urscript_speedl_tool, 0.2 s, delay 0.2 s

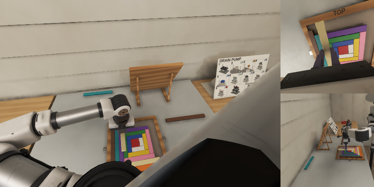R -92 561 255, -8 100 -1, 98 8 17, 21. Base. Camera 655, 0 73 68, 100 0 0

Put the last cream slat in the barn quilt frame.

speedl(in_tool([-0.043, 0.213, 0.008, 0.22, 0.00, 0.02]), a=5)
rq_move(226)
set_base([0.000, 0.000, 0.00])
